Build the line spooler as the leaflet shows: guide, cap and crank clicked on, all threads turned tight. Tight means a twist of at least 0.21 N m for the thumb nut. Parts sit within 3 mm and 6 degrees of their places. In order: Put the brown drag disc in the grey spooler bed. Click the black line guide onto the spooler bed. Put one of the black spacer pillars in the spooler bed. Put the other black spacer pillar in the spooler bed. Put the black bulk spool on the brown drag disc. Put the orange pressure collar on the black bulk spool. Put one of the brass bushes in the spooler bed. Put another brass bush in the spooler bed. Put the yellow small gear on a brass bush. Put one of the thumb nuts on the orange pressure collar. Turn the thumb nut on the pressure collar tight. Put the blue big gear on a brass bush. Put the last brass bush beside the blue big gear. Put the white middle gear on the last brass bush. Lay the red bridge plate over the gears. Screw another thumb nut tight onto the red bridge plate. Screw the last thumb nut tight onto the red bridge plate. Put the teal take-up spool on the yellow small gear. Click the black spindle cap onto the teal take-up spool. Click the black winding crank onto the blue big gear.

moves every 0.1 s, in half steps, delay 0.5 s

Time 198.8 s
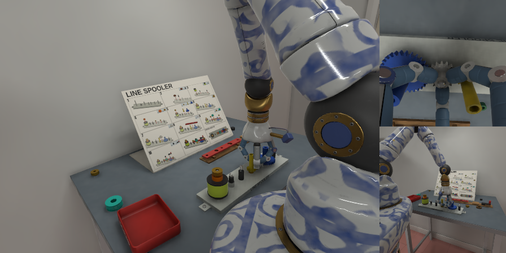C520 R546589395501600501402501478012t500485632i513506631m488506632e523458356

R500490500t500498499m498501499
R500482500t500497499i502501499m498501499e492494486
R500472500i502501499m497501499
R500466500t500499500i502502500m497502500
R500458500t500499501i502502501m497502501
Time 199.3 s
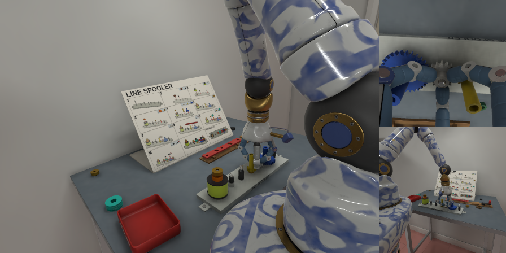C520 R546589395501600501402501478015t500483632i514507632m487507632e523458356

R499454502
R495454509i501501501
R491460520498504499500t500498501i503502501m497502501
R483474534498518499500t500492500i508505500m493504500
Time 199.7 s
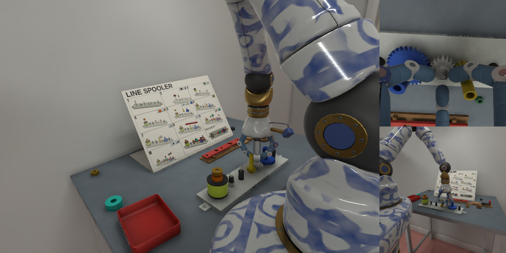C520 R546584395501600501402501478021t500480631i516508631m485508631e522456353

R475490544499530502500t500488502i512507503m488507503
R473500547499536502500t500486506i513508507m488507507
R473506547500538500500t500491505e462532527
R473508547500540500500e462536527
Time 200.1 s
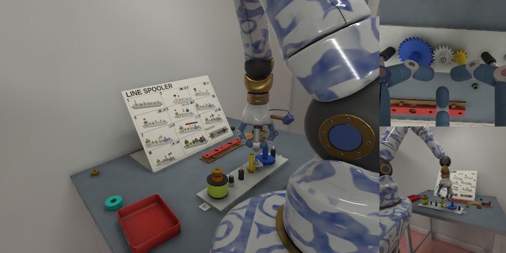C520 R546575397501600501402501479024t500479632i517510632m482510632e523452347

R472508549502538501500i501501501e469536526
R475508548501538503500m499501500e474534526
R473508547501538503500
R473510547502538501500
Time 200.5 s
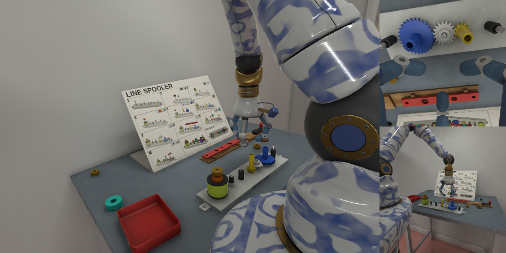C520 R541573406501600500400501500052t500466637i530517637m470517637e518455349

R473510547502538501500t500499501
R473512547502538501500
R474512545500536500500
R476514542499538502500
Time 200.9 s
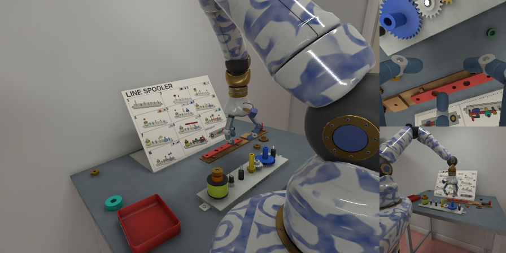C520 R535575416501600499404501529058t500464638i532519639m468518639e511463354

R480516539501538503500
R484520532502534501500
R486520524502526501500
R491518516502514501500e491526511
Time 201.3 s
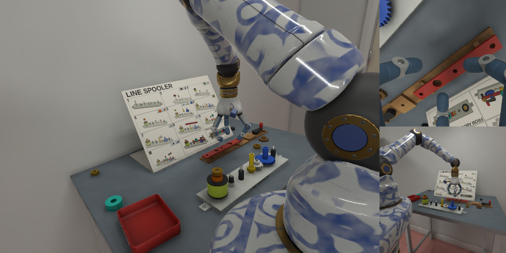C520 R530577426501600500416501554059t500463639i532519639m467519639e506471360

R495516509502506501500
R498510503
hold
hold
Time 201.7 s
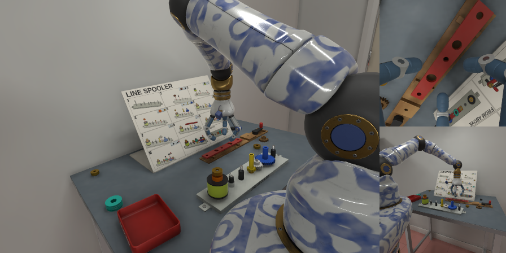C520 R526581434500600499433501574059t500462639i532519639m467519639e503479365

hold
R500512500
R501524503t500502498i498499497m503499497
R501534503t500503498i499499500m502499500
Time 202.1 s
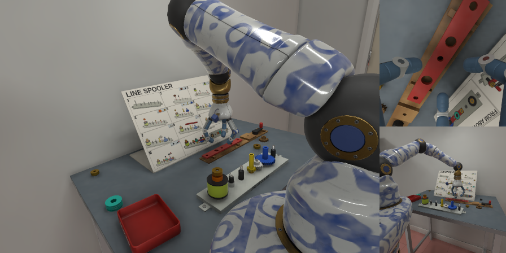C520 R525584435500600500436500577059t500462639i532519639m467519639e502483367

R500538500t500505499i495497499m505497499
R500534500t500502497i497498495m503498495
R500524500t500502498i500500499m500500499
R500512500t500501500i497498499m503498499
Rt500500499i500500498m500500498
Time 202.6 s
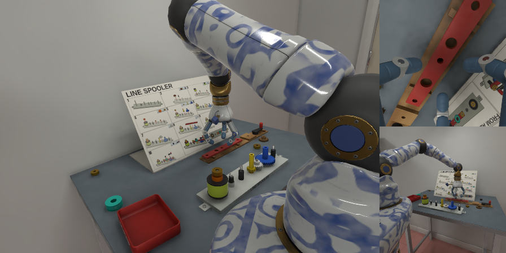C520 R525586436500600500436500577058t500463639i532519639m468519639e502484368

R500500500t500501500i498499499m502499499
Rt500503499i496497497m505497497
Rt500503499i495497497m505497497
R500500500t500503497i499499498m501499498
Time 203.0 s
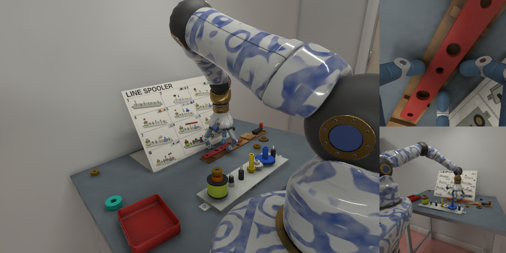C520 R525593436500600500436500577049t500467635i528516635m472516635e502488370

R500502500i496498500m504498500
Ri496498500m504498500
Rt500497500
Ri500500499m504497500
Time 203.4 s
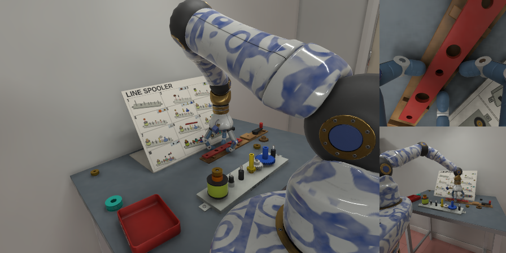C520 R525594436500600500436500577046t500468635i526515634m474515634e502488370

Ri501500500m504497500
Rm504497500
Rm504497500
Rt500502500i498499499m501499499
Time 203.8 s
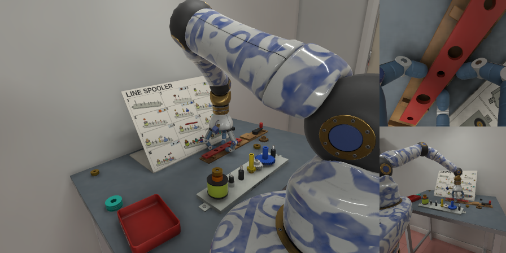C520 R525594436500600500436500577037t500471633i522513633m478513633e502488370

Rt500504499i495497498m503498497
Rt500506498i493496496m506496495
hold
Rt500505497i496497498m505496497
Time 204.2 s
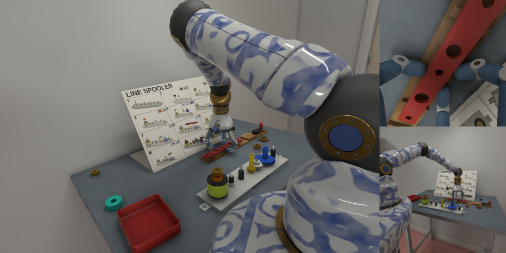C520 R525594436500600500436500577035t500468633i521512632m483510633e502488370

Rt500506497m503496498
hold
R501496498i499498500
R504480493m502495498
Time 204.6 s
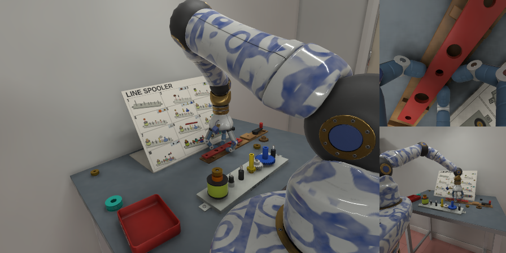C520 R525594436500600500436500577029t500469633i517510630m486509631e502488370

R509462484
R522450464
R536448444498500499500e502444464
R545450429e505442459
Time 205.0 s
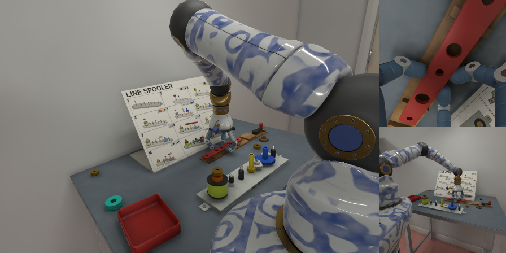C520 R525594436500600500436500577027t500470632i515510630m487510631e502488370

R549456422e510442458
R551460418496500500500i498497498m501494498
R551460418
R550466420
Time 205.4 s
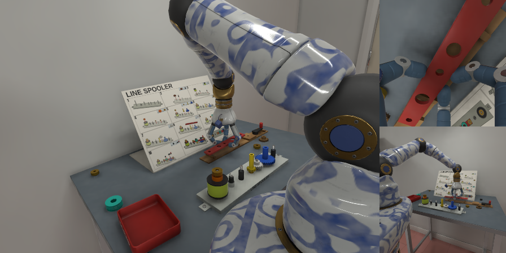C520 R528586430500600500436499577027t500470632i516510631m487510631e503482367

R547474425497502498500
R537494443i500498499m502495499
R524508461
R513510482
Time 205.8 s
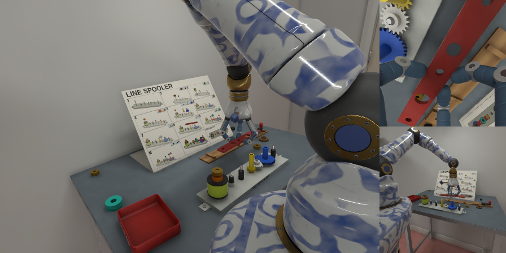C520 R538577414500600499436500577027t500470632i515510630m487509631e505469357

R504504493
hold
hold
R500502500498500499500
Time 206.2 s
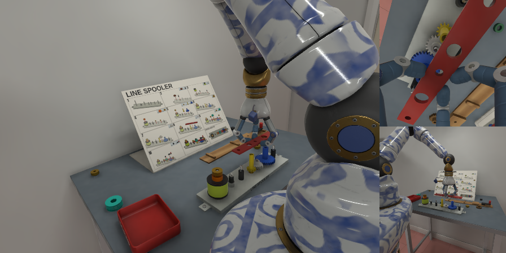C520 R546574400500600499437501577027t500470632i515509630m486509631e510459349

R499506502
R499508502499498497500
R499506502e489508503
R500506500501498498500t500506496i501498500m502494497e489508503
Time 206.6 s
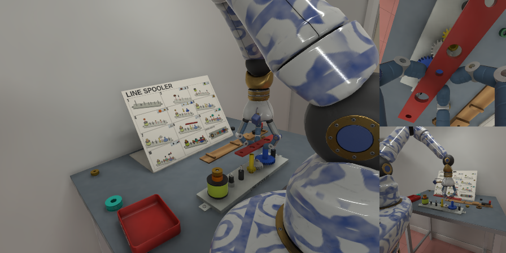C520 R547575399500600498437502577027t500470632i515510630m486509632e511459349

R499508502501498498500e494508503
R499508502
R499506502499500497500
R502504501
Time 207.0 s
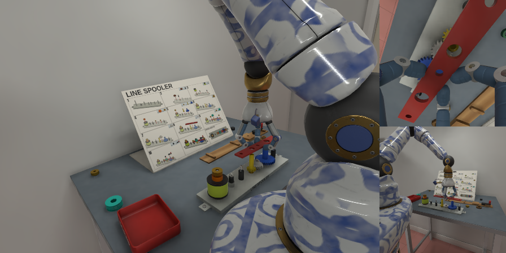C520 R547576399502600497436503577027t500470632i515510630m486509632e510460350

hold
hold
R500500500
hold
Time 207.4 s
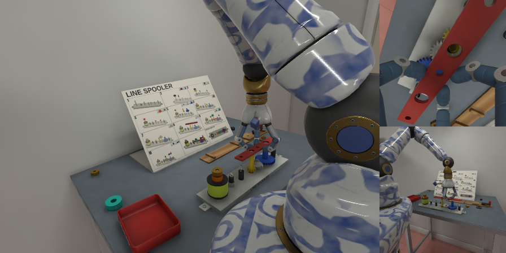C520 R547578399503600497435504576027t500470632i516510630m486509631e509462351

R500500500
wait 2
R501500498501500503500
R501502498503500506500
R501504498503500506500
R498504499
R498504499
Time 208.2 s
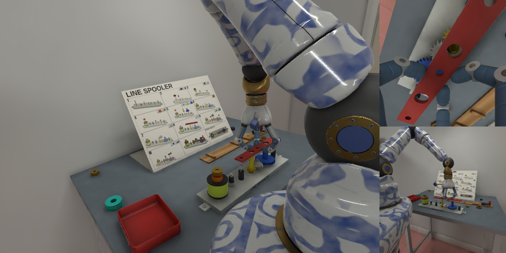C520 R547578399504600497435504576027t500470632i516510630m486509631e508462352

R500504500
hold
R500502500
hold
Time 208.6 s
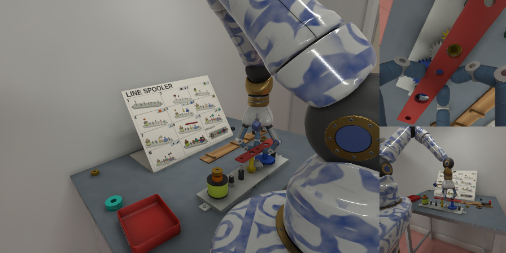C520 R547579399500600499435501576027t500470632i516510630m486509631e510461352

hold
hold
R500496500t500506498i501497501
R500492500
